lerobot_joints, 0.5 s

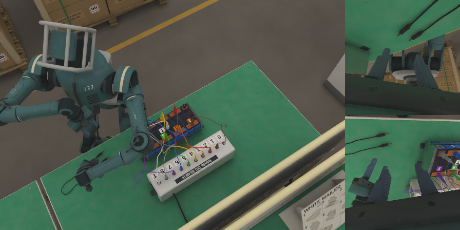R joints 108 7 -79 111 -71 82 -131, 271 91 280, -3 24 -97, -85 51 15, 44. L joints 92 29 -107 87 -54 94 -136, 373 118 106, -62 -5 -78, -12 -98 16, 44. Torso joints 369. Base. Camera 813 646 1617, -45 -13 -88, -20 98 -4
{"right_j1.pos": 108.1, "right_j2.pos": 7.3, "right_j3.pos": -78.6, "right_j4.pos": 111.0, "right_j5.pos": -70.7, "right_j6.pos": 82.3, "right_j7.pos": -131.3, "right_grip.pos": 40, "left_j1.pos": 92.0, "left_j2.pos": 28.9, "left_j3.pos": -106.6, "left_j4.pos": 87.3, "left_j5.pos": -54.0, "left_j6.pos": 93.8, "left_j7.pos": -135.5, "left_grip.pos": 40, "t1.pos": 369.2, "forward.pos": 0.0, "left.pos": 0.0, "turn_left.pos": 0.0}

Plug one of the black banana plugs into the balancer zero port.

{"right_j1.pos": 107.3, "right_j2.pos": 8.7, "right_j3.pos": -80.7, "right_j4.pos": 108.6, "right_j5.pos": -68.8, "right_j6.pos": 83.8, "right_j7.pos": -127.3, "right_grip.pos": 40, "left_j1.pos": 83.8, "left_j2.pos": 6.0, "left_j3.pos": -115.3, "left_j4.pos": 71.2, "left_j5.pos": -59.8, "left_j6.pos": 110.7, "left_j7.pos": -149.4, "left_grip.pos": 40, "t1.pos": 370.9, "forward.pos": -0.1, "left.pos": 0.2, "turn_left.pos": 0.0}
